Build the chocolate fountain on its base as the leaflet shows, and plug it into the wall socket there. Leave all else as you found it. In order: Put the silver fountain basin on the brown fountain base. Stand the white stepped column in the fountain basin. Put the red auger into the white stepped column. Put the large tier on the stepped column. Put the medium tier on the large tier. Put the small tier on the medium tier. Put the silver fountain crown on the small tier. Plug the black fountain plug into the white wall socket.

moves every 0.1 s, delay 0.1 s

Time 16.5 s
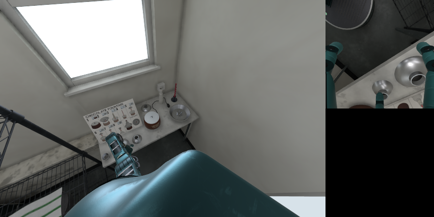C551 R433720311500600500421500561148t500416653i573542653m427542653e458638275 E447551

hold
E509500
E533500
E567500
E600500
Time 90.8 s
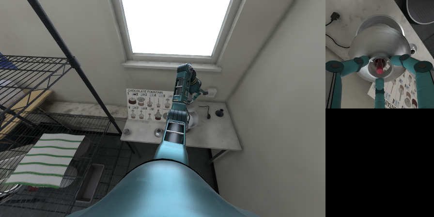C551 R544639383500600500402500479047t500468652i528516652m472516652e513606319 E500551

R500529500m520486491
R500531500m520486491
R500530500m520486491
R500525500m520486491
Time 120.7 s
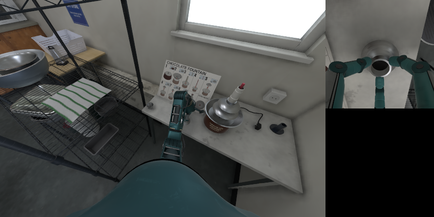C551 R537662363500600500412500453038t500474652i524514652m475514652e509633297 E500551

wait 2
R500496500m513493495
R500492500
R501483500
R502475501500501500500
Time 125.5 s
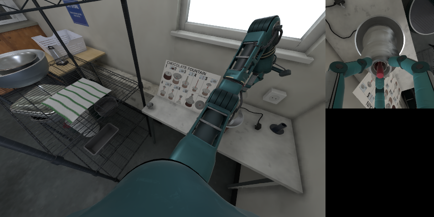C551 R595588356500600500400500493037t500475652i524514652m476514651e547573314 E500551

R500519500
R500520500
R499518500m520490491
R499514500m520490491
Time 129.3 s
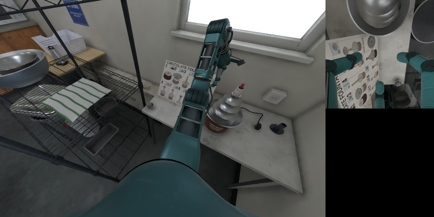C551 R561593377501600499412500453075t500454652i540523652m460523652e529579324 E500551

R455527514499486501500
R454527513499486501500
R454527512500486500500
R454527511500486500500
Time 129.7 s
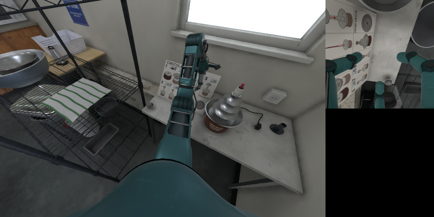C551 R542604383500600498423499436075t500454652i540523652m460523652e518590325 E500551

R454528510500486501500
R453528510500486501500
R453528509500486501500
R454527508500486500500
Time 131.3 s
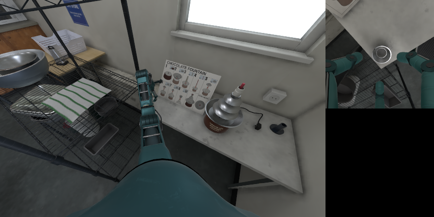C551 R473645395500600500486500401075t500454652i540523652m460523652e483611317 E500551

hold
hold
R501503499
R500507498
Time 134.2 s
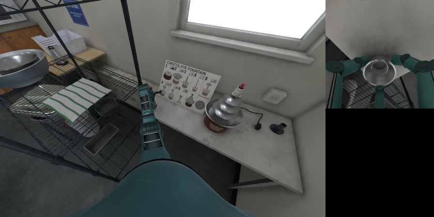C551 R473668393500600500486500401047t500469652i529517652m473515653e483618311 E500551

Rt500505500i496498500m505497500
Rt500505500i496498500m505497500
Rt500505500i496498500m505497500
Rt500502499i497498499m504498498
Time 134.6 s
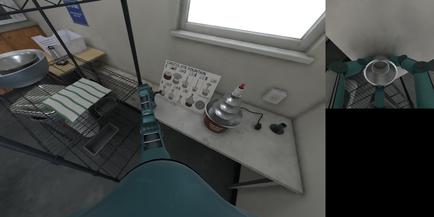C551 R473668393500600500486500401036t500474653i525514652m478513653e483618311 E500551

Rt500507497i491495496m510494495
Rt500512494i485491493m516491491
Rt500513494i484491492m517490491
Ri484491493
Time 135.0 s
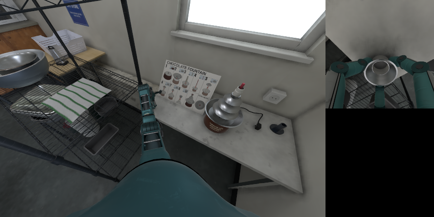C551 R473668393500600500486500401033t500476652i524514652m479512652e483618311 E500551

Rt500512495
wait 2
R500497500
R500493500
R500485500
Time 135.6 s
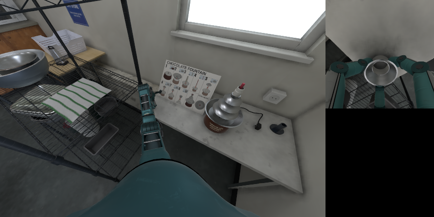C551 R473667393500600500486500401033t500476652i524514652m480512652e483618311 E500551

R501476500
R502465500500501500500
R504458500
R505452499500502501500
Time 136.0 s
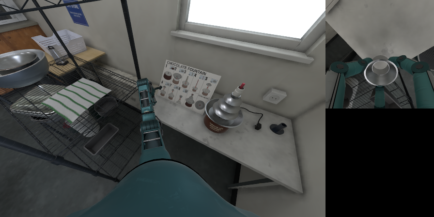C551 R473655393500600501486500401033t500476652i524514652m480512652e483616313 E500551

R506449499500503501500
R506448500500503500500
R505447501499503500500
R504445500499503500500
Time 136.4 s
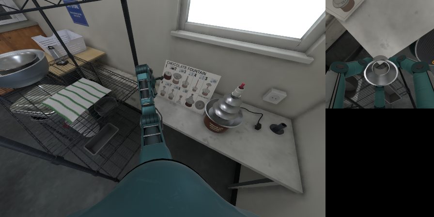C551 R476634393499600501482501402033t500476652i524514652m480512652e483610317 E500551

R503445500500503500500
R502447500500502500500
R502447499500502500500
R502446498500503500500
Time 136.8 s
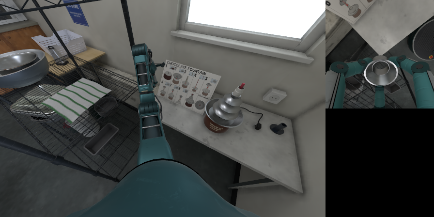C551 R477610393499600501478501402033t500476652i524514652m480512652e483596324 E500551

R502446498500503500500
R502446497501502499500
R503447496501502499500
R503447494501502499500
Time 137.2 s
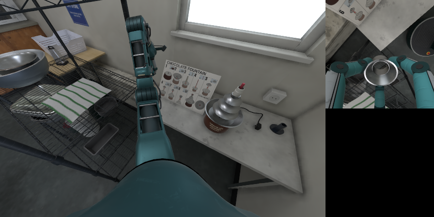C551 R478587392500600502474502403033t500476652i524514652m480512652e482580329 E500551

R504448493
R504454492501501499500
R505462492
R503473493501500499500
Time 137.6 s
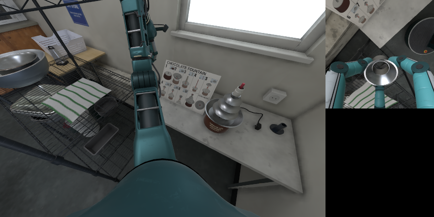C551 R480567389501600504472504404033t500476652i524514652m480512652e481563330 E500551

R502483495
hold
R500498500
hold
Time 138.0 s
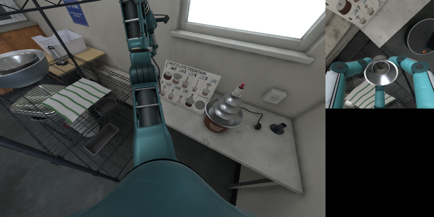C551 R480560387502600504473505404033t500476652i524514652m480512652e481557330 E500551

hold
hold
B500500495
B499500488
B499500478
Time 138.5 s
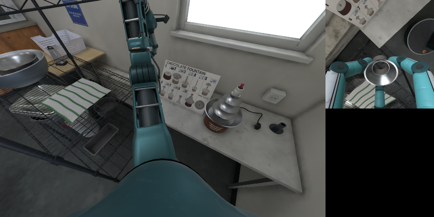C551 R480560387502600504473505404033t500476652i524514652m480512652e481557330 E500551

R502500499 B499500468
B498500460
R502500500 B497500452
B497500445
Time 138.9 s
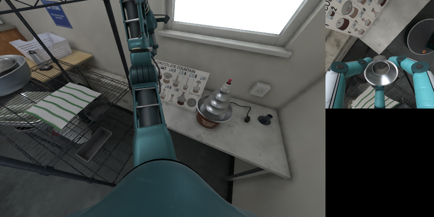C551 R481561387502600504473505404033t500476652i524514652m480512652e480557329 E500551

R501499500 B498500438
B497500433
B497500428
B496500424
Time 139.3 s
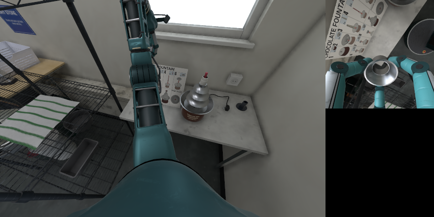C551 R481561387502600504473505404033t500476652i524514652m480512652e479557329 E500551

R501499499 B496500420
B496500418
B496500416
B496500416
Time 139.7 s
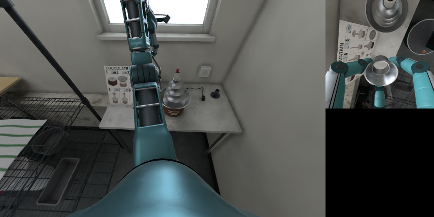C551 R481560387502600504473505404033t500476652i524514652m480512652e479557329 E500551

B496500417
B496500419
B496500421
B497500426
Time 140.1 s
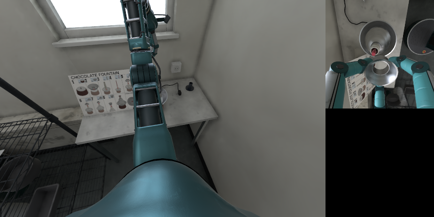C551 R481560387502600504473505404033t500476652i524514652m480512652e479557329 E500551

B497500431
B497500437
R499500500 B497500443
R499500499 B497500451
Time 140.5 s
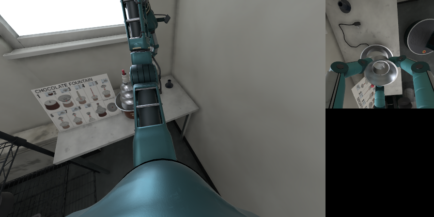C551 R481560387501600504473504404033t500476652i524514652m480512652e480557329 E500551

B498500459
B498500467
R498500500 B499500476
B499500485
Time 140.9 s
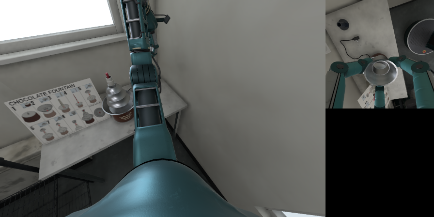C551 R481561387501600504473505404033t500476652i524514652m480512652e481557330 E500551

R498500500 B500500494
hold
hold
hold
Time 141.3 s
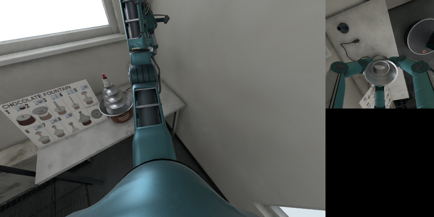C551 R480561387502600504473505404033t500476652i524514652m480512652e482557330 E500551

hold
R495500500500499500500
R487501501
R475503501499497500500
R464504500499495500500
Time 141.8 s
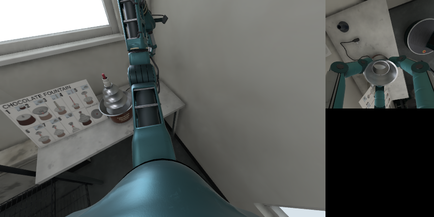C551 R478561388501600504473504404033t500476652i524514652m480512652e480557329 E500551

R453506498499494501500
R448507495499493501500
R446507492499492500500i484490492m516491492
R447507489499492500500
